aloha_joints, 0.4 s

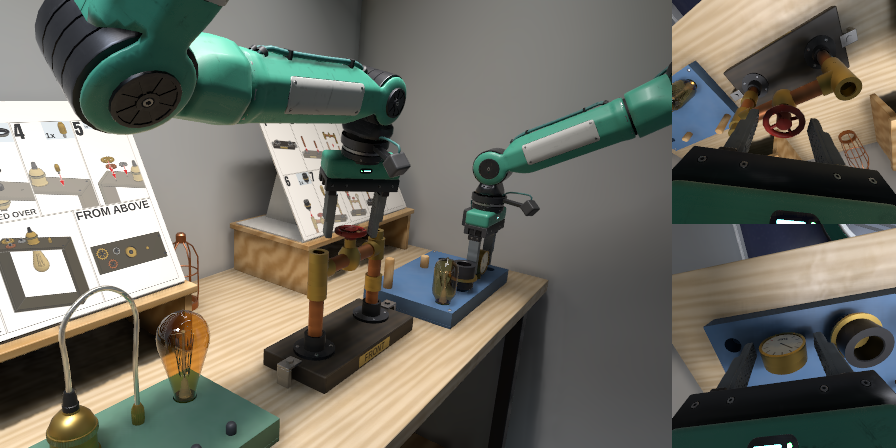R joints 29 38 -61 69 51 -62 7, 532 -343 66, 1 1 -100, -37 93 0, 73. L joints 35 25 -76 102 28 -82 56, 460 44 204, 21 -4 -98, 28 96 2, 62. Torso joints 939. Base. Camera -176 481 427, 81 -52 -27, -53 -85 5
[0.603, 0.430, -1.320, 1.783, 0.496, -1.438, 0.983, 0.56, 0.506, 0.665, -1.062, 1.208, 0.884, -1.073, 0.116, 0.66, 0.939, 0.000, 0.000, 0.000]

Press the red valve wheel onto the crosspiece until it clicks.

[0.623, 0.426, -1.304, 1.806, 0.517, -1.474, 0.980, 0.56, 0.506, 0.665, -1.062, 1.208, 0.884, -1.073, 0.116, 0.66, 0.939, 0.000, 0.000, 0.000]
